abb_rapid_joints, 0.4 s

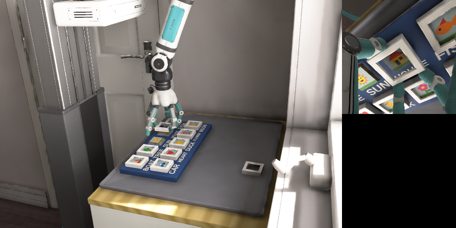R joints -9 74 128 0 -23 9, 289 37 60, 0 0 -100, 100 0 0, 61, tips 0 -40 147, 98 -32 140, 23 31 147, -22 30 147, -98 -32 140. Torso joints 936. Camera 790 -1118 612, -35 86 -37, 93 36 -6
MoveAbsJ [-9.0,74.3,128.2,0.2,-22.5,9.1], vmax, fine, tool0;
g_MoveTo 61.3;
Set_thumb [0.0,-40.3,146.8];
Set_index [98.4,-31.5,139.9];
Set_middle [22.7,30.7,146.5];
Set_ring [-22.5,30.0,146.7];
Set_little [-98.4,-32.0,140.3];
Set_torso [935.6];

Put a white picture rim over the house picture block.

MoveAbsJ [-8.6,76.2,126.7,-0.7,-23.0,9.0], vmax, fine, tool0;
g_MoveTo 46.5;
Set_thumb [0.0,-36.3,145.8];
Set_index [101.8,-32.7,137.8];
Set_middle [22.7,28.7,146.5];
Set_ring [-22.5,28.0,146.7];
Set_little [-102.4,-33.0,138.2];
